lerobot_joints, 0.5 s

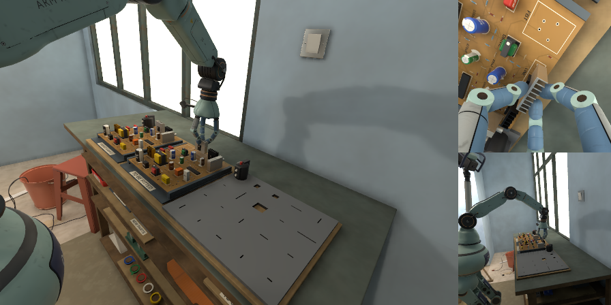R joints -15 50 70 0 59 15, 567 161 889, -10 0 -99, 99 -1 -10, 15, tips 0 -17 147, 11 8 146, -12 9 146. Torso joints 291. Base. Camera 64 -404 1197, 69 59 -42, 68 -73 9
{"j1.pos": -14.8, "j2.pos": 50.0, "j3.pos": 69.8, "j4.pos": -0.1, "j5.pos": 59.4, "j6.pos": 15.3, "grip.pos": 10, "thumb_x.pos": 0.0, "thumb_y.pos": -17.5, "thumb_z.pos": 146.9, "index_x.pos": 10.6, "index_y.pos": 8.5, "index_z.pos": 146.0, "middle_x.pos": -12.1, "middle_y.pos": 8.7, "middle_z.pos": 145.7, "t1.pos": 291.5, "forward.pos": 0.0, "left.pos": 0.0, "turn_left.pos": 0.0}

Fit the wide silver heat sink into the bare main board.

{"j1.pos": -15.7, "j2.pos": 48.5, "j3.pos": 74.0, "j4.pos": -2.7, "j5.pos": 54.5, "j6.pos": 17.9, "grip.pos": 0, "thumb_x.pos": 0.0, "thumb_y.pos": -11.0, "thumb_z.pos": 144.5, "index_x.pos": 8.4, "index_y.pos": 4.3, "index_z.pos": 144.2, "middle_x.pos": -10.1, "middle_y.pos": 3.7, "middle_z.pos": 143.7, "t1.pos": 291.5, "forward.pos": -0.2, "left.pos": -0.1, "turn_left.pos": 0.0}
